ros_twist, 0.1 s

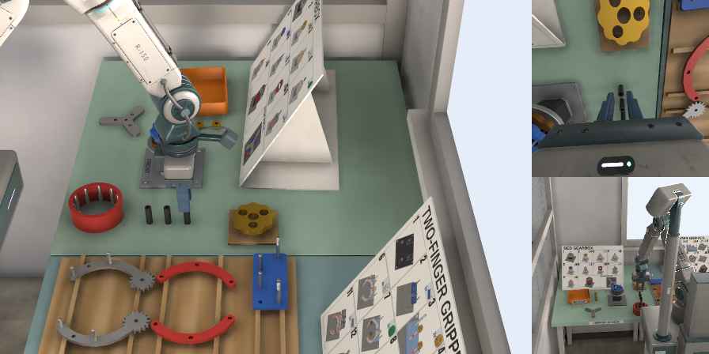R 469 175 49, 1 0 -100, 1 -100 0, 22. Base. Camera 631 -1023 1104, -1 77 -64, 100 1 0

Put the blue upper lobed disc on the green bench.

twist: {linear: {x: -0.003, y: 0.028, z: 0.189}, angular: {x: 0.00, y: 0.00, z: 0.00}}
gripper: {position: 0.062}
cmd_vel: {linear: {x: 0.000, y: 0.000}, angular: {z: 0.00}}
